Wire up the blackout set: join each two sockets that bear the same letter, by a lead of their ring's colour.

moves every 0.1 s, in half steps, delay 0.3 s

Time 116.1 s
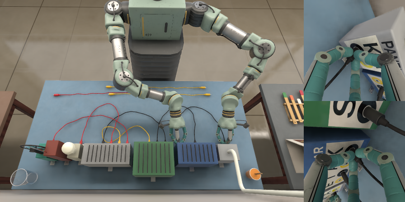C564 R539737304514559420520577560006t500492644i512504645m489504645e466679369 L602737303500561421499421439006t500507643i512496645m488496645e634660399

Rt500498500i502501500m498501500 Lt500503500i502499500m498499500
Rt500497499i503502499m498502499 Lt500504499i503499499m497498499
Rt500496500m498502500
Rt500497500i501501500m498502499 Lt500502500i502499500
Rm499501500 Lt500504502i501498501m499498501
R499496506t500497501i500502501m499502500 L498496505t500506502i501497501m499498501
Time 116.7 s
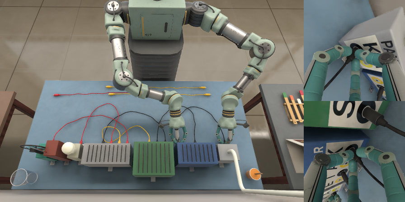C564 R539737304514559420520577560013t500489644i515505645m485505646e466679369 L602737303500561421499421439013t500511643i515494645m485494645e634660399

R499494513t500495502i501503501m499502501 L498494514t500506502m499498501
R499490526t500495502i501503501m499503501 L498490528t500504502m499498501
R498486543502498501500 L499484546502500501500i500499501
R491480562502498505500t500498501 L498478563504498502500t500501501
R478472578506502511500 L495474579506492501500t500501500i500499500
